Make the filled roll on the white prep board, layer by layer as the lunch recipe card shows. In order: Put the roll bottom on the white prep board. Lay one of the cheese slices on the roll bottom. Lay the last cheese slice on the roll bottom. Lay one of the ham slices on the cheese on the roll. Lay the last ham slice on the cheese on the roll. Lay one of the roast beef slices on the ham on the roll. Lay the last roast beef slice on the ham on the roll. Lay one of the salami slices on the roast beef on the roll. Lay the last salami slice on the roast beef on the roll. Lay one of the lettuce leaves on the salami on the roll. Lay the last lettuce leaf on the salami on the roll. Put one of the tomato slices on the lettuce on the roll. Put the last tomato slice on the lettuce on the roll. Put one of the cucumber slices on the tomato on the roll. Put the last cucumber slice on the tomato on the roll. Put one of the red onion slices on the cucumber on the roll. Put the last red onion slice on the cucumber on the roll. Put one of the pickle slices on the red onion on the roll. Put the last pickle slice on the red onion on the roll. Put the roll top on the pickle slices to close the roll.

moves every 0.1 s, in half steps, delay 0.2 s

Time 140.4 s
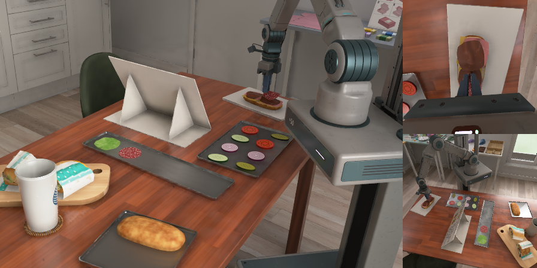C527 R573664670500600499554500584005e586537617

R500498500500500500500
hold
hold
hold
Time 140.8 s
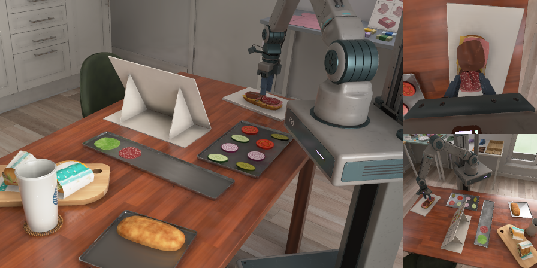C527 R573665670500600500554500584043e586537617

R499480496
R495462486
R487456457
R476462425
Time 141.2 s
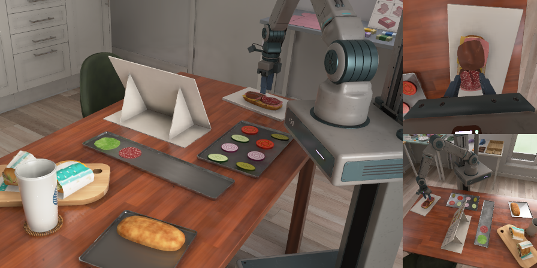C527 R573662669500600500554500584043e586536616

R469468405
R468472396
R466476396
R461476397498500499497
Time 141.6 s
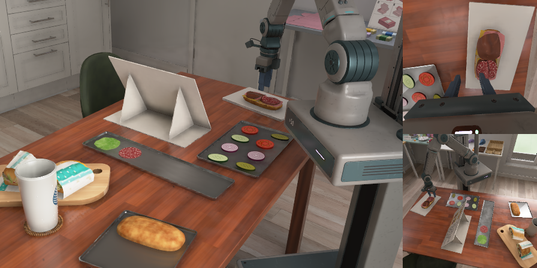C527 R568655653500600501554500584043e583525607

R459476396
R459476398
R456476399
R454478399500500500497
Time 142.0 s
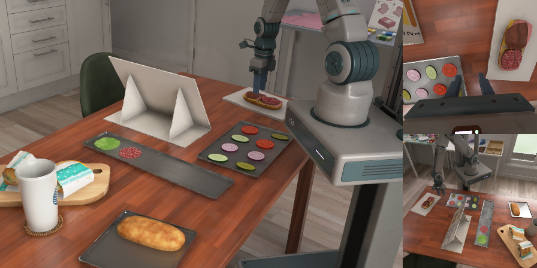C527 R560650631500600500554500584040e578516593

R452478400
R450478402
R445478405
R442480406498500499496
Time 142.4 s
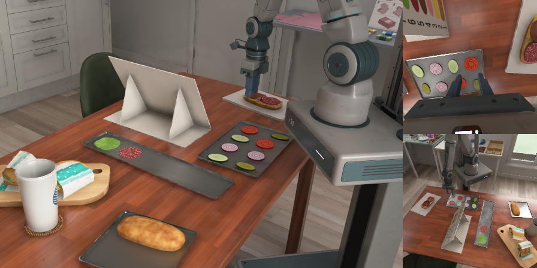C527 R549645610500600501554499584037e573509579

R437480409
R435480410
R432480414
R427482416500500500497
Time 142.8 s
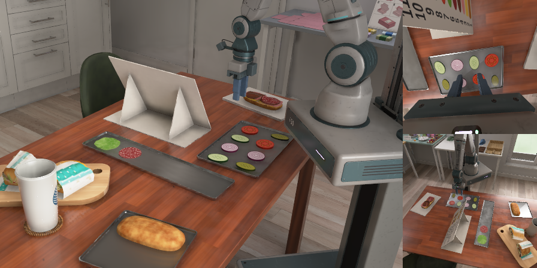C527 R537640590500600500554500584033e569505565

R419484423
R416486428
R410490435
R406496440e457520484
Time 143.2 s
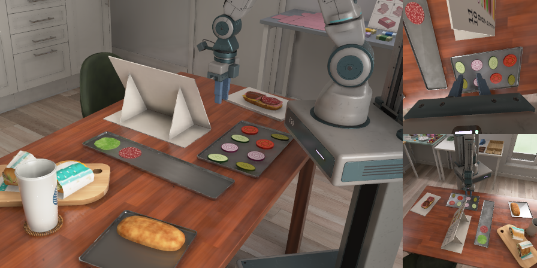C527 R520637573500600501554499584030e565504554

R401506451e444530491
R399516461e434538491
R398532471e426550491
R398544479e422560496
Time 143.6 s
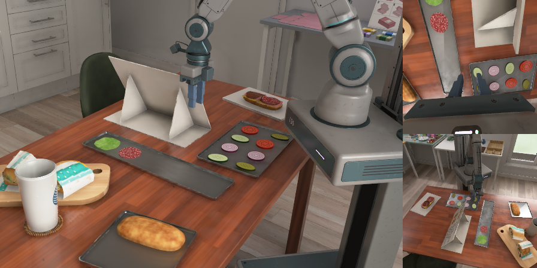C527 R503636563500600501554499584030e555509549

R403554491498500501500e423568502
R407562500
R411568509
R413570514
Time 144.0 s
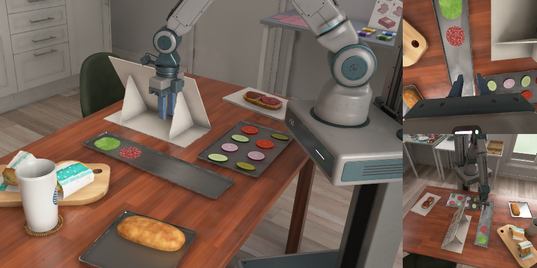C527 R479646558501600500554500584030e539521548

R416572519
R417572524
R422572527
R430566529
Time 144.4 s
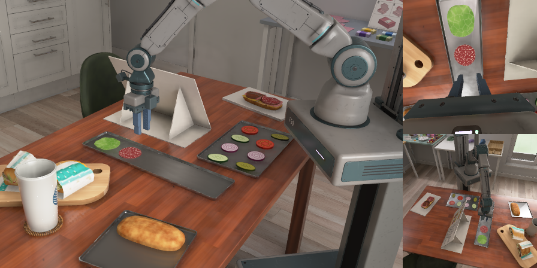C527 R460661561501600500554500584030e524539550

R453554523
R476540512
R493522504
R497510503
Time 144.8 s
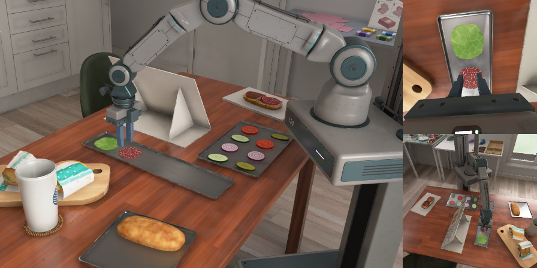C527 R448674565501600500554500584030e515559553

hold
hold
hold
R502512501
R502526501502500499500
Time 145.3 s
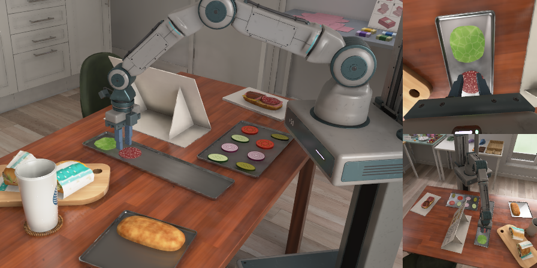C527 R447676566500600500554500584030e514562553

R502526501
R500514500
hold
R502508501
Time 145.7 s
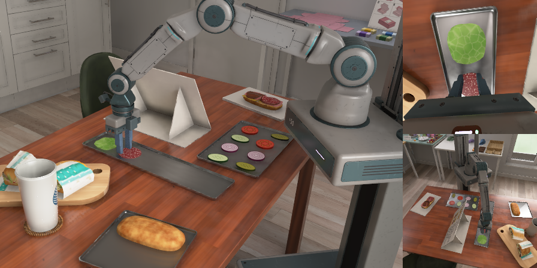C527 R447680566501600501554499584030e513565553

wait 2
R502508501500500500495
hold
R502508501500500500495
hold
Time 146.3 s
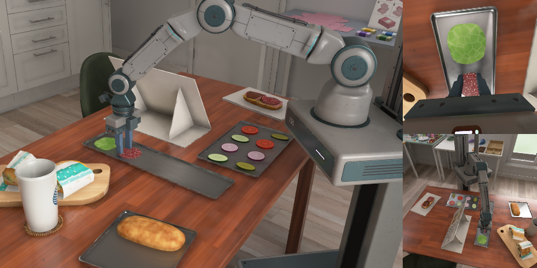C527 R447680566500600501554499584026e513565553

R500508500500500500495
hold
R502508501501500498495
hold
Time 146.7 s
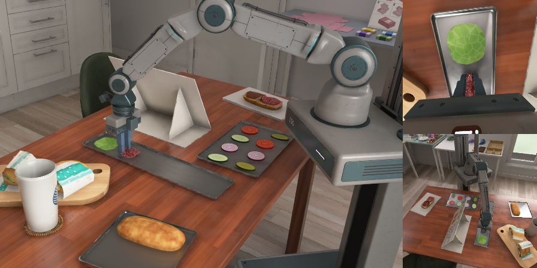C527 R447680566500600501554499584017e513565553

R502508501500500500496
hold
R502508501500500500497
hold
